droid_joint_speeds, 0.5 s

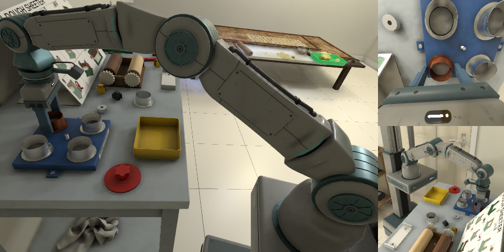R joints 12 57 14 47 -11 77 -24, 743 -77 40, 0 1 -100, -37 93 1, 68. Torso joints 403. Base. Camera 323 329 438, 10 -79 -61, -97 -21 11

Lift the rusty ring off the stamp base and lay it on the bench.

[0.00, 0.00, 0.00, -0.01, 0.00, 0.00, 0.00, 0.61, 0.000, 0.000, 0.000, 0.000]
